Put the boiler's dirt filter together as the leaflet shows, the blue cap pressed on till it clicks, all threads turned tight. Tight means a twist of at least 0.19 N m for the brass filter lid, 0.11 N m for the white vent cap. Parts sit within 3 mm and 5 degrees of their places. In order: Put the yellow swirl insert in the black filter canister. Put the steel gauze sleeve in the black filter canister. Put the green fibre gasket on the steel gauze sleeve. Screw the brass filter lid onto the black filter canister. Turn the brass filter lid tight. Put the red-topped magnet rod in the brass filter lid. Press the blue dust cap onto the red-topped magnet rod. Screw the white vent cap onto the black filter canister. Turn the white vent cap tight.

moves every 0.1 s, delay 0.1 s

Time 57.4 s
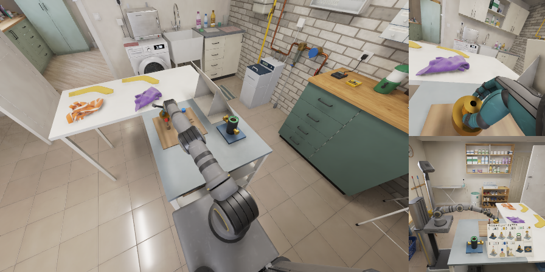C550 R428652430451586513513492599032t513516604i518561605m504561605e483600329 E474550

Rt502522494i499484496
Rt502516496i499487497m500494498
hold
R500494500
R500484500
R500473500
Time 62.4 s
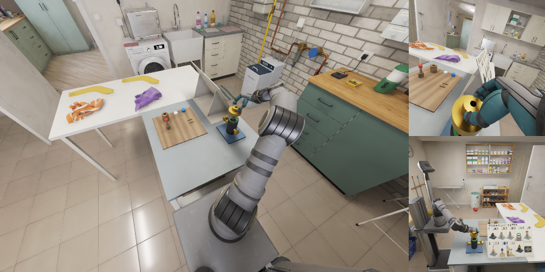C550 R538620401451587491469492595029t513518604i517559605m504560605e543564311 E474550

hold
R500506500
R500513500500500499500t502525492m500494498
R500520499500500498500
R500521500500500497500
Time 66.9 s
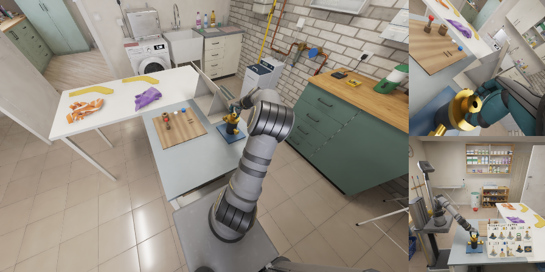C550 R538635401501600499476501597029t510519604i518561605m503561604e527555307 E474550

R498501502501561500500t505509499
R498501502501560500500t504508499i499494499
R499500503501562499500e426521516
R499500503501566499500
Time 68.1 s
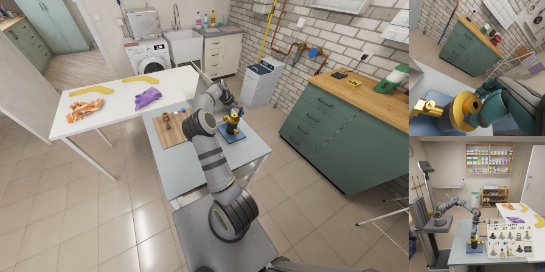C550 R538635402500600501600500501034t511516605i517562605m503562605e491577324 E474550

R500499500500454500500t502496500i500504500m500504500
R499500499500436500500t502492500i500507500m500509500
R499501498499429500500t502491499
R498501498500430500500t500495500m500504500
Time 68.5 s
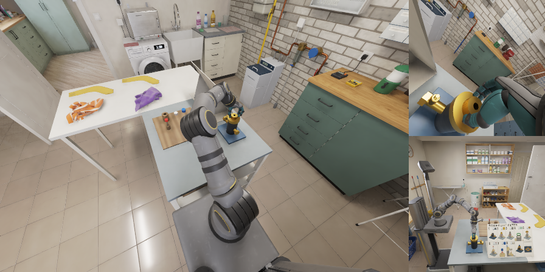C550 R538635402500600500588500547044t513511605i517567605m503568605e495564314 E474550

R499500499500433500500t500499500
R499498499501437500500
R500496500501440499500
R500496500501440500500m501500500
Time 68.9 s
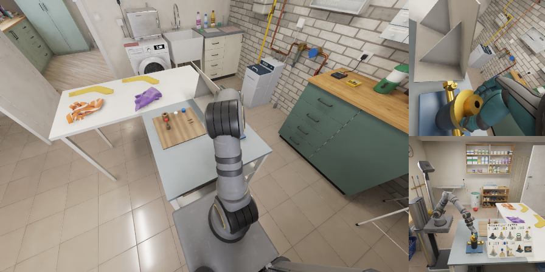C550 R538636401500600498534502594049t513508605i517569605m503570605e515554308 E474550

R501496500501436500500
R501496501501431501500t500503500i500498500m500497500
R501496501502428502500t500505500i500497500m500499500
R501497501501426503500t499500500i500499500
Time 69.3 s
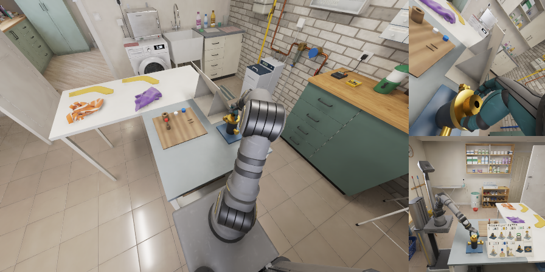C550 R538635401503600498464502593046t513510605i517568605m503569605e534558309 E474550

R501498500501426503500t500501500i500499500m500499500
R502499499500432502500t500506499i500496500m500497500
R503500499500453501500t500503500i500497500
R502500499499474501500t500505500i500495500m500495500
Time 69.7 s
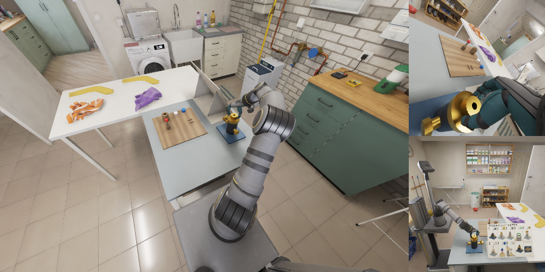C550 R538634401501600501408500539040t513513604i517565605m503567605e543573321 E474550

R501500499499489500500t500504500i500495500m500495500
Rm500495500
R500500500500498500500t500504500i500498500m500499500
Rt500509499i500495499m500499500
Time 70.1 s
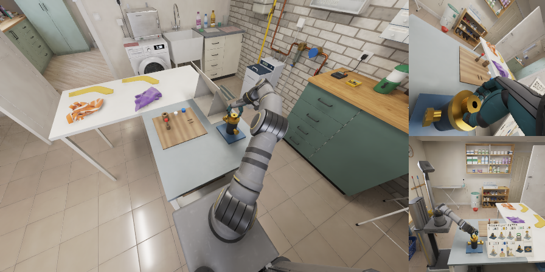C550 R538635401501600500403501524033t513516605i517562605m504562605e543576323 E474550

Rt500507499m500500499
Rt500508499i500493499m500497500
hold
Rt500509498i500492499m500497500
R499500500500516500500i500493499
R499500501500538500500t500507498i500495499m500499499
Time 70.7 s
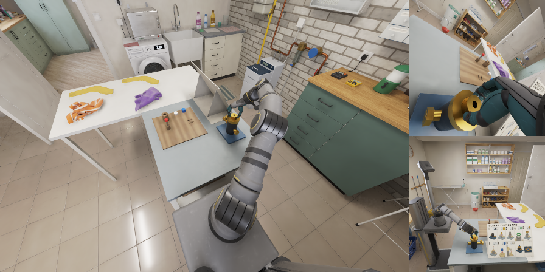C550 R538635401500600501404500526031t513517605i518561605m503561605e543576322 E474550

R499500500500559500500t500506499
R499500501500570501500i499496499
R499500500500573501500t501508499
R499501501500573500500t502510498i499495499
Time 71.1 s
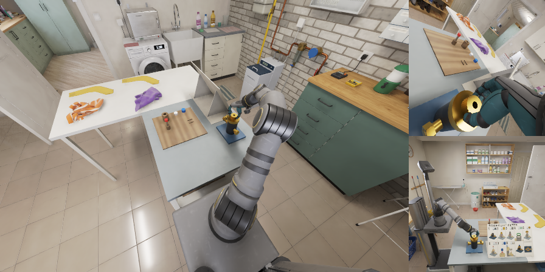C550 R538635401500600500443500582031t512517604i518561605m503561605e537560311 E474550

R499501501500570499500t503512498i499493499m500498500
R500501501501565499500t503512498
R500501502501561500500t503512498i499492499
R500501502501560500500t502511498m500497499
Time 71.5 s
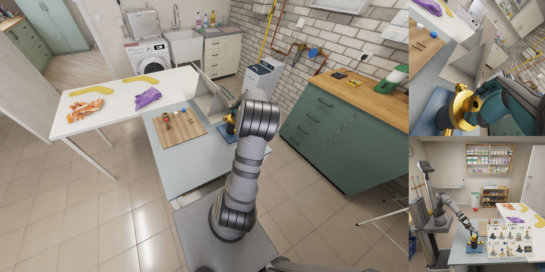C550 R538635401500600499515501599030t513519604i518562605m503561605e520554307 E474550

R500500502500561500500t502509498
R500500503500564498500i500493499
R501499503500568498500t502508499m500498500
R501499503500572497500t501508499
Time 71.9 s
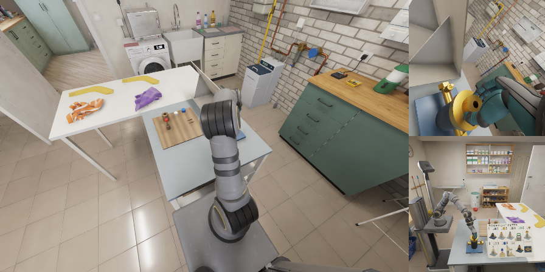C550 R538635402498600500575502566030t513518604i518561606m503561605e500560312 E474550

R500499502500572497500t501508499i499494499
R499500501499556498500t501504500i500498500m500499500
R499500501499534498500t501502500i500501500m500500499
R499500500499516499500t501500500i500502500m500501500
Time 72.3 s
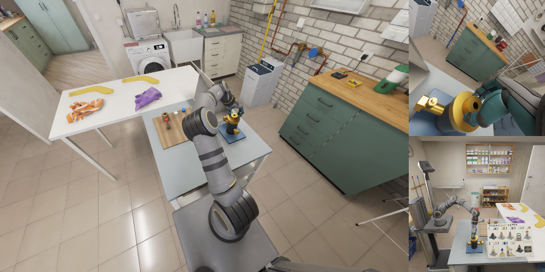C550 R538635402500600501600500505032t512517605i518561606m503561605e492575322 E474550

R499500500499505499500t501502500i500499500m500499500
R500500500499485500500t501501500i499500500m500499500e495492490
R500499500500460500500t501498500i500502500m500502500
R499499499500440500500t501491499i500510499m500509499
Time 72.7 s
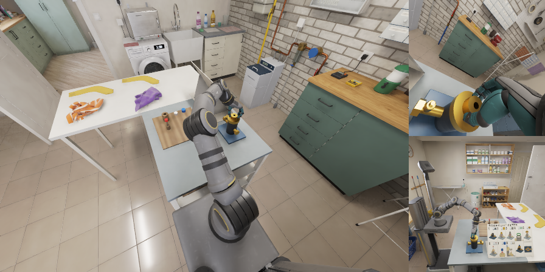C550 R538635402500600500599500515033t513516605i518562606m503562605e492573321 E474550

R499500498500430500500t500490499i500509499
R499501498500429499500t500493500i500506500m500506500
R499501499500432499500t500498500i500501500
R499499499501435499500t500501500
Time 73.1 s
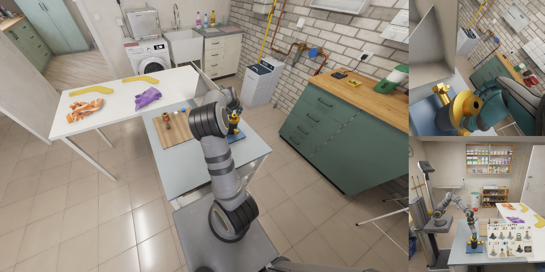C550 R538636402500600499561501579050t513507604i518570605m503570605e503558311 E474550

R499497500501439500500
R500496500501441500500
R500496500501438500500
R501496501501433501500t500503500i500497500m500498500
